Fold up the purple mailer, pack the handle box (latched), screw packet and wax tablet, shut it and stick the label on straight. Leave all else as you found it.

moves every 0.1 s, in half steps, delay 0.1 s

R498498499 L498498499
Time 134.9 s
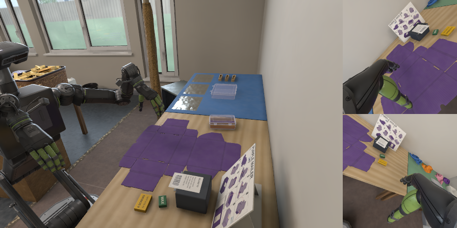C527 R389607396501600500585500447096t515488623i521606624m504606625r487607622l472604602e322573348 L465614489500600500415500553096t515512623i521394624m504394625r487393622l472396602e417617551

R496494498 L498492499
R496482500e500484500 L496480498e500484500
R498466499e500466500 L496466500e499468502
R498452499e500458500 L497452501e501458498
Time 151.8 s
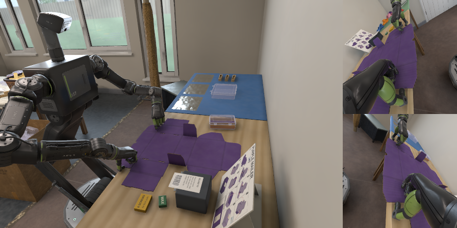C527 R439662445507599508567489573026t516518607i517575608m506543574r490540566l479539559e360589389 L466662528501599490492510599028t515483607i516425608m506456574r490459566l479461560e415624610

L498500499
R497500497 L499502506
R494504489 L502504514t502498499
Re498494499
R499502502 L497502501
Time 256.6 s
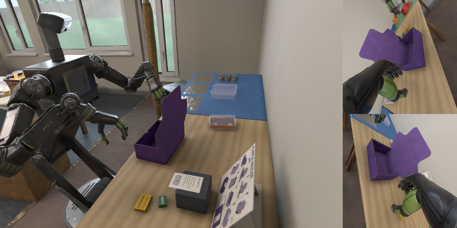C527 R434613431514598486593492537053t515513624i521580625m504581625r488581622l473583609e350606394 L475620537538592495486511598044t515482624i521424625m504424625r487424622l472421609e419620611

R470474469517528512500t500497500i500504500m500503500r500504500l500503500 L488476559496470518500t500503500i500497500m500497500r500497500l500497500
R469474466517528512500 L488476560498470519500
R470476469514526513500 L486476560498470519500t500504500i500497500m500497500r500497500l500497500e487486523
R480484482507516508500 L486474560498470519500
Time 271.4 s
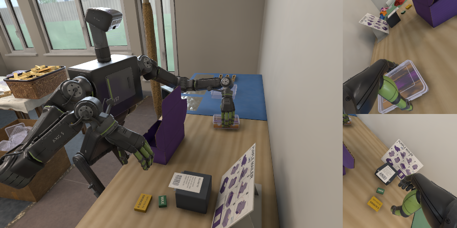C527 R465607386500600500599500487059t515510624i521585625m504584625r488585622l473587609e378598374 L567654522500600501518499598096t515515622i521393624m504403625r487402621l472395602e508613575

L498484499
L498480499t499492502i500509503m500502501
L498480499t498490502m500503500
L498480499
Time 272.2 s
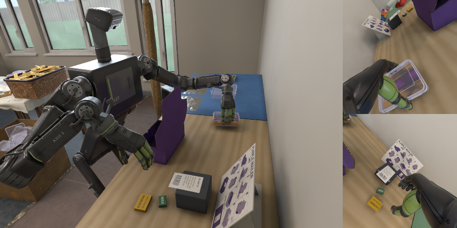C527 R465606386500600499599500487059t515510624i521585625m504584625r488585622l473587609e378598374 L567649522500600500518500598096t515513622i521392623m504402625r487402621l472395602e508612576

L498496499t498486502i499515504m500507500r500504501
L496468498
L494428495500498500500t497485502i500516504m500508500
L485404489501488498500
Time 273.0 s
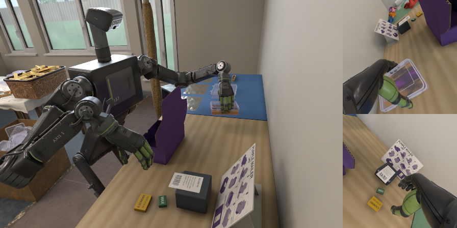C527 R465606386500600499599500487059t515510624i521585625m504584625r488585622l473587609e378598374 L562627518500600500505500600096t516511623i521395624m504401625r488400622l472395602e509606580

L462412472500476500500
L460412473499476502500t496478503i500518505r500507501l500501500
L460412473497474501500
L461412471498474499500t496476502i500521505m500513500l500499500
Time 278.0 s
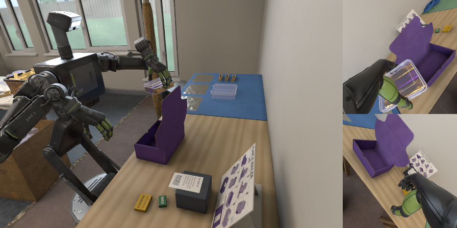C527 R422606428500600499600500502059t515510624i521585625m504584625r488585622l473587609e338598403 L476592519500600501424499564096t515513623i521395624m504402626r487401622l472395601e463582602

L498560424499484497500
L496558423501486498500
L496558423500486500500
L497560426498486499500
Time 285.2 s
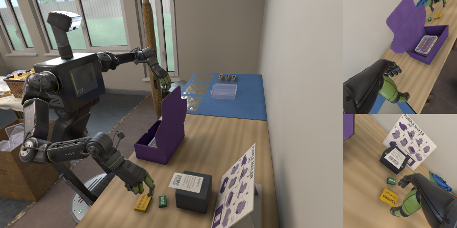C527 R462642389500600500596500471066t515506625i523588626m506588625r490541566l479539560e366610412 L476608552501600499434501575060t515491624i521416625m504415625r488414622l473413609e435574641

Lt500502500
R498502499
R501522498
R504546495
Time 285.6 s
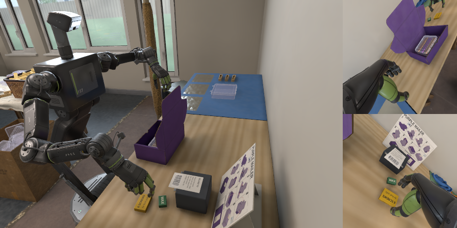C527 R462642389500600500596500471066t515506625i523588626m506588625r490541566l479539560e367610412 L476608552500600500434501575060t515490624i521416625m504416625r488415622l473413609e435574641

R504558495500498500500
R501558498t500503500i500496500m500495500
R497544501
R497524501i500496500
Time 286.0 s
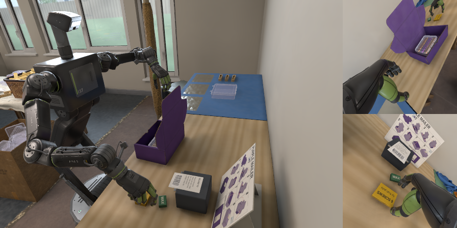C527 R463654388500600501596500472065t515506625i523587626m506587625r490541566l479539560e368613415 L476608552500600500434501575060t515491624i521416625m504416625r488415622l473413609e435574641

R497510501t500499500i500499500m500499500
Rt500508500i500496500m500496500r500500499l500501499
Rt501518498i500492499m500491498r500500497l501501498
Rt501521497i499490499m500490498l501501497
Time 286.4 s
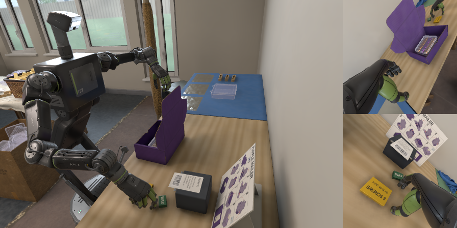C527 R463657388500600500596500472059t515509625i523583626m506583625r490541565l478539559e367614416 L476608552500600500434501575060t515491624i521416625m504416625r488415622l473413609e435574641

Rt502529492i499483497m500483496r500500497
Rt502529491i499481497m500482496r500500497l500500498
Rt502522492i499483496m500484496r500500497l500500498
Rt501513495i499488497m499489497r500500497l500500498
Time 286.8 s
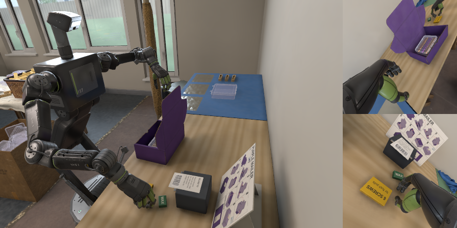C527 R463658388500600500596500472008t517541618i523565623m506564621r490541562l479540556e367614416 L476608552500600500434501575060t515491624i521416625m504416625r488415622l473413609e435574641

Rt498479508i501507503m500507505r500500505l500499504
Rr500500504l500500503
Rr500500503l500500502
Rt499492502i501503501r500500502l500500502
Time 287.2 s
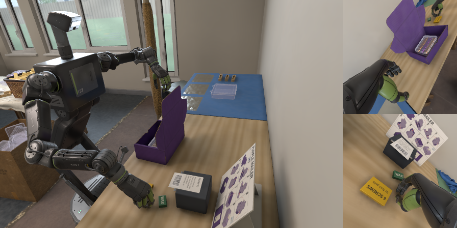C527 R463658388500600500596500472013t516535622i523563624m506563624r490540564l478539558e367614416 L476608552500600500434501575060t515491624i521416625m504416625r488415622l473413609e435574641

R498492499i501502501m500503501
R498482499t500498501
R499474502500502500500t500496500i500504500m500504500
R499474502i500503500
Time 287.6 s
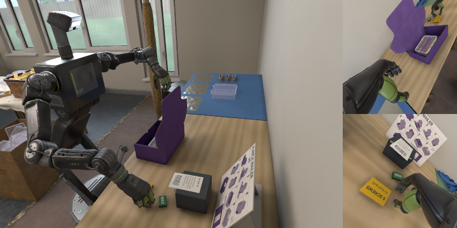C527 R463656388500600500596500472025t515527624i524567626m506567626r490540566l478539560e367614415 L476608552500600500434500575060t515491624i521416625m504416625r488415622l473413609e435574641

R498474504500502500500t500495500i500505500m500505500
R498474508500504500500t500496500
R498478514t500494500i500506500m500506500
R498484519500502500500i500504500m500504500
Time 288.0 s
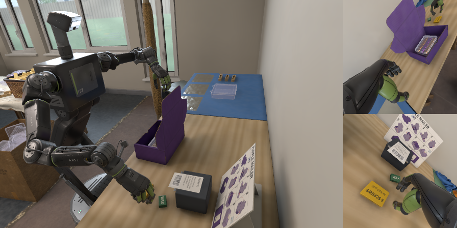C527 R463651389500600500595500470035t515522624i524572626m506572625r490540566l478539560e367613415 L476608552500600500434501575060t515491624i521416625m504416625r488415622l473413609e435574641

R496492522500502500500t500494500i500506500m500506500
R497496525500502500500
R497500525500502500500t500494500i500505500m500505500
R497502525500502500500
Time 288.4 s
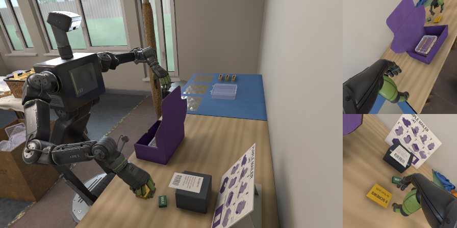C527 R463649393500600500595500468047t515516624i524578626m506578626r490540566l478539560e366614415 L476608552500600500434501575060t515491624i521416625m504416625r488415622l473413609e435574641

R497502525500502500500t500494500i500506500m500505500
R497500525500502500500
R496502527500502500500t500494500i500506500m500506500
R496502527500502500500
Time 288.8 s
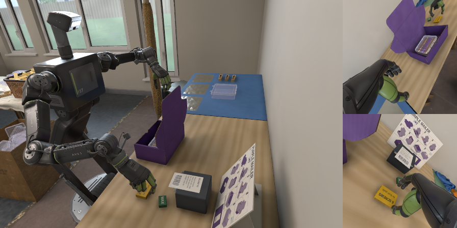C527 R463650399500600500594500467059t515510624i524584626m506584625r490540566l478539560e365615416 L476608552500600500434501575060t515491624i521416625m504416625r488415622l473413609e435574641

R498500519500502500500
hold
hold
R498498499
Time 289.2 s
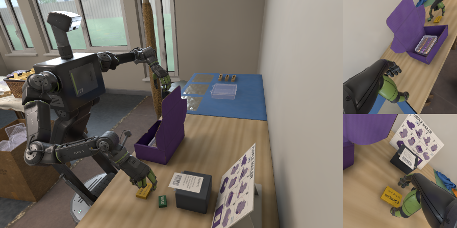C527 R462650403500600500594500466066t515506624i524588626m506588625r490540566l478539560e365617417 L476608552500600500434501575060t515491624i521416625m504416625r488415622l473413609e435574641

hold
R498510499
R498530499
R498538499t500505500i500496500m500495500
R498530499
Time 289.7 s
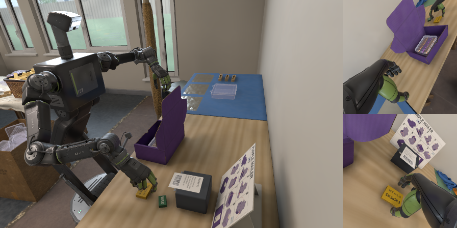C527 R463653403500600500594500466067t515506624i524588626m506588625r490540566l478539560e365618418 L476608552500600500434501575060t515491624i521416625m504416625r488415622l473413609e435574641

R498516499i500496500
Rt501508500i499497500m500497499l501500499
R497502501t500501500i500499500m500499500l501500500
Rt500505500i500494500m500494500
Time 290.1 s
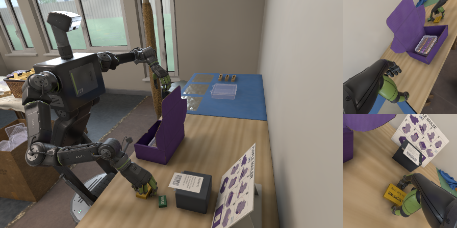C527 R463658402500600500594500466056t515512624i524583626m506583625r490540566l478539560e364619419 L476608552500600500434501575060t515491624i521416625m504416625r488415622l473413609e435574641

Rt500511500i500488500m500488500
Rm500488500
Rt500510500i500488500m500489500
Rt500505499i500499499m500497499
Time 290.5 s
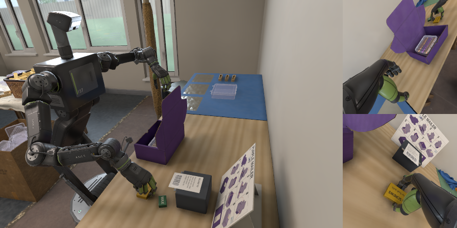C527 R463658402501600500594499466041t515519625i524576626m506575626r490540566l479539560e364619419 L476608552500600500434501575060t515491624i521416625m504416625r488415622l473413609e435574641

Rt501519495i499494498m500491496r500500498l500500498
Rt503533489i498488496m499486494r500500497l500500497
Rt503535488i498485496m499484494l501500497
Rt503534489i498482496m499481494r500500497l501501497
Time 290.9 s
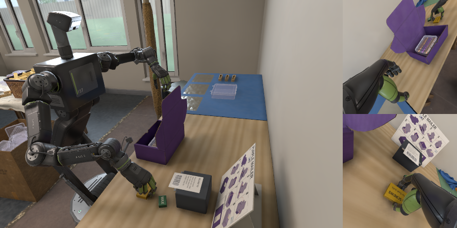C527 R463658402500600500594500466039t515521624i524575625m506574625r490540564l479539557e364619419 L476608552500600500434501575060t515491624i521416625m504416625r488415622l473413609e435574641

Rm500481494r500500497
Rl500500498
Rr500500497l500500498
hold
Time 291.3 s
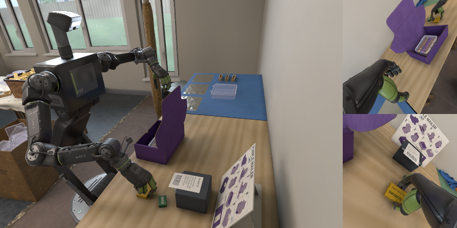C527 R463658402500600500594500466038t515521624i524574625m506574625r490540561l479540555e364619419 L476608552500600500434501575060t515491624i521416625m504416625r488415622l473413609e435574641

R496494500r500501497l500501498
R496458500
R498416504
R495404524500502500500i499483496r499501499l500501499
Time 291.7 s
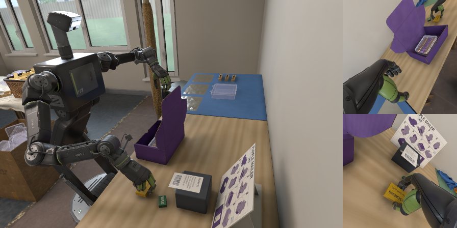C527 R462652403500600500594500466038t515521624i524574625m506574625r490541558l479540552e364618418 L476608552500600500434500575060t515491624i521416625m504416625r488415622l473413609e435574641

R490414550
R486438573500502500500
R485456590t502534488r500501499l500501499
R484470596502502501500
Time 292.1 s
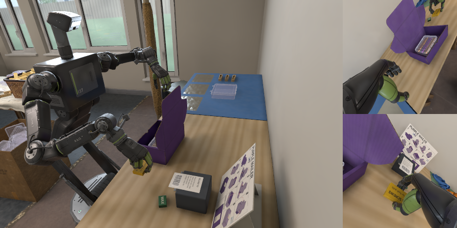C527 R460636415500600499593499464038t515521624i524574625m506574625r490542557l478541552e366615416 L476608552500600500434501575060t515491624i521416625m504416625r488415622l473413609e435574641

R484476598
R486478602
R492476600500502500500
R501474597
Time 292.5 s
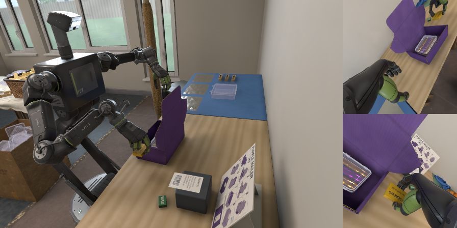C527 R458630440501600500593499463038t515521624i524574625m507574625r490542556l478542551e373619423 L476608552500600500434500575060t515491624i521416625m504416625r488415622l473413609e435574641

R513474596e564498538
R527474594501502503500
R539474588
R549472584
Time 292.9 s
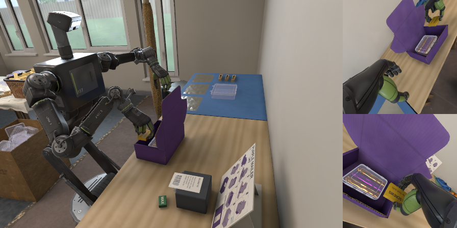C527 R462625458500600500592500461038t515521624i524574625m507574625r490542556l478542551e384619430 L476608552500600500434500575060t515491624i521416625m504416625r488415622l473413609e435574641

R553474581e574466549
R555478581501502498500e569448532
R553488575t504534488r500501500e562438522
R541512559e542452513
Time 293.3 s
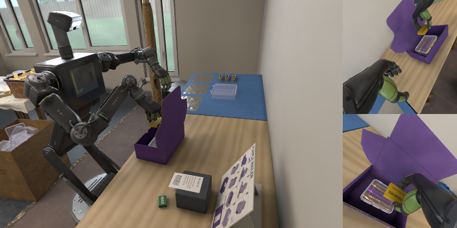C527 R475621476500600500592500460038t515521624i524574625m507574625r490542556l478542551e401612440 L476608552500600500434500575060t515491624i521416625m504416625r488415622l473413609e435574641

R525534536e520472505
R509538515501502498500e503494499
R499530502
R496518498
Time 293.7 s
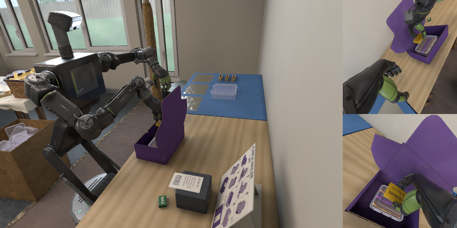C527 R480628484500600500591500459038t515521624i524574625m507574625r490543556l478542551e406605442 L476608552500600500434501575060t515491624i521416625m504416625r488415622l473413609e435574641

hold
hold
hold
R499520493
R501544489500498500500
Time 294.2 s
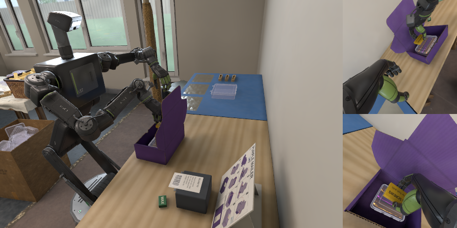C527 R480629484500600500591500459038t515521624i524574625m507574625r490543556l478542551e406606442 L476608552500600499434501575060t515491624i521416625m504416625r488415622l473413609e435574641

R500548491
R499540497
R498528499
R496520500
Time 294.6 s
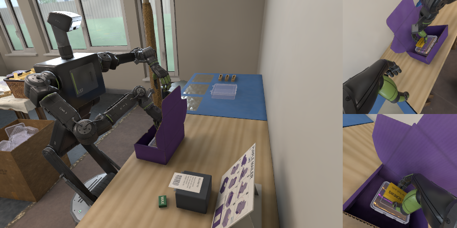C527 R481639482500600500592500460038t515521624i524574625m507574625r490543556l478542551e402610441 L476608552500600500434501575060t515491624i521416625m504416625r488415622l473413609e435574641

R498518499
R498520499
R496512498
hold
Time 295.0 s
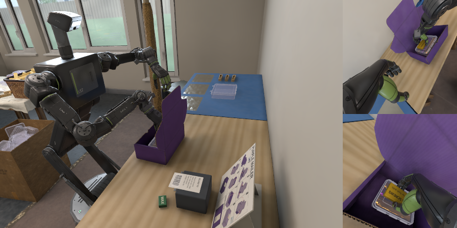C527 R481644482500600500592500460038t515521624i524574625m507574625r490543556l478542551e401612442 L476608552500600500434501575060t515491624i521416625m504416625r488415622l473413609e435574641

R498498499
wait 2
R498500499
R498504499t503526493i498488498m499486496
Rt501509499i499496500m500495499
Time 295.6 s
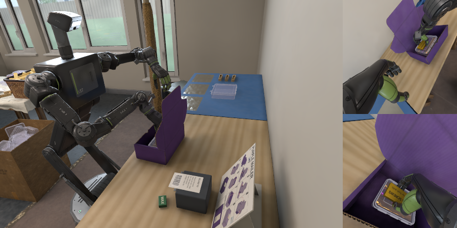C527 R481645482500600500592500460038t515521624i524574625m507574625r490543556l478542551e401613442 L476608552500600500434501575060t515491624i521416625m504416625r488415622l473413609e435574641

Rt500499500i500501500m500501500
Rt499497500i501503500m500503500
Rt500496500i501505500m500505500
Rt500491500i500509500m500509500r500498503l501498502
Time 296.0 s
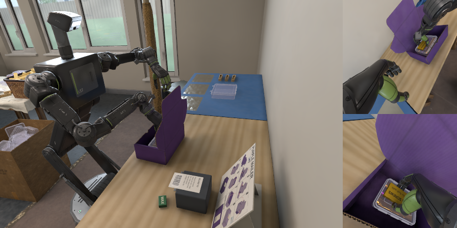C527 R481645482500600500592500460043t515518624i524576625m506576625r490543556l478542551e401613442 L476608552500600500434501575060t515491624i521416625m504416625r488415622l473413609e435574641

Rt500493500i499505500r500499503l500499503
Rt500496500i499502500m500504500r500498506l500499504
R496494498r500500504l500499503
R496470500t500501500i500499500m500498500r500499503l501497504
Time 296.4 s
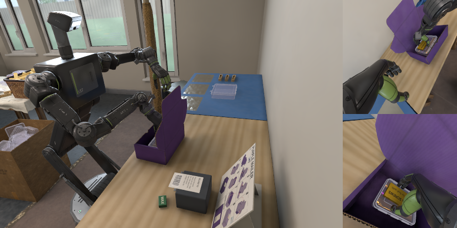C527 R481645482500600500592500460058t515511624i524583625m506584625r490542560l478541554e401613442 L476608552500600500434501575060t515491624i521416625m504416625r488415622l473413609e435574641

R493444497r500500502l501498503e513474491
R472436479503506499500r500500502l501500503
R451446453503516499500t500499500m500501500r500500502l500500502
R438466434503522497500t500499500i500501500m500501500r500500502
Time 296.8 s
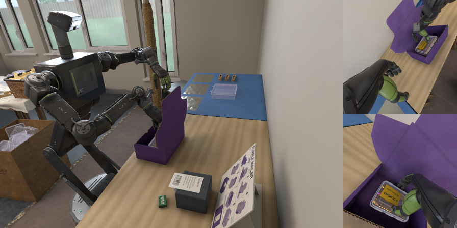C527 R478636480501600500591500458056t515511624i524582625m506582625r490541564l479539558e401609439 L476608552500600499434501575060t515491624i521416625m504416625r488415622l473413609e435574641

R433480421504524495500l500500501
R431488415504526495500r500499501
R431492415504528495500t500499500i500501500m500501500e436506447
R435492415502528496500e436500448
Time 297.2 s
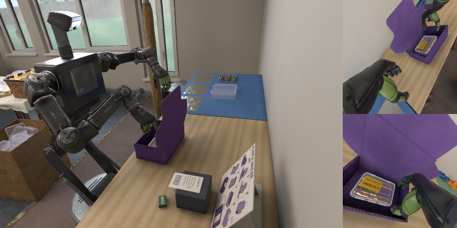C527 R464630464504600503582498443057t515511624i524583625m506583625r490541566l479539560e390612428 L476608552500600499434501575060t515491624i521416625m504416625r488415622l473413609e435574641

R442492412502528496500t500499500i500501500m500501500e434498452
R459492406504528495500t500499500e438494458
R479492398504528495500t500498500i500501500m500501500e448488465
R507490400504526495500e471484476
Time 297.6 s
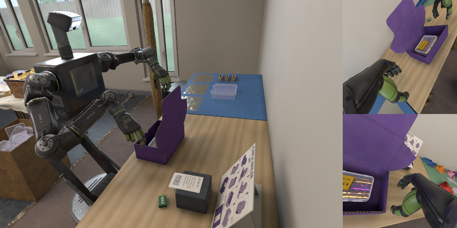C527 R453629445509599504568497427059t515510624i524584625m506584625r490540566l479539560e375611417 L476608552500600499434501575060t515491624i521416625m504416625r488415622l473413609e435574641

R530492401504526495500i500502500m500501500
R545492406503528495500m500501500
R551492409503528495500t500499500m500501500
R553492412503528495500m500501500
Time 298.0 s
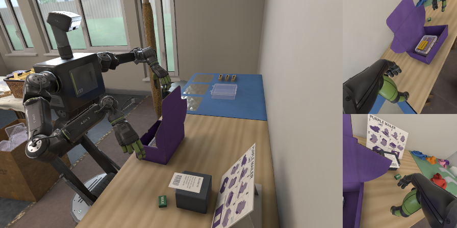C527 R458627423514599505551498414062t515508624i524585625m507585625r490540566l479539560e373608414 L476608552500600500434501575060t515491624i521416625m504416625r488415622l473413609e435574641

R553492412503528495500t500499500i500501500m500501500
R554492411503528495500t500499500m500501500
R555498413501526494500t500499500i500501500m500501500e547474513
R553516419501526494500t500499500m500501500e547476517
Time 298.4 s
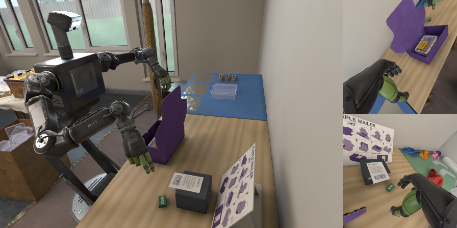C527 R470626403518598505532499405064t515508624i524586625m507586625r490540566l479539560e381604416 L476608552500600500434501575060t515491624i521416625m504416625r488415622l473413609e435574641

R544538428501526494500t500498500i500501500m500502500
R527568455501524494500m500501500
R509582484501520494500t500499500
R501558498
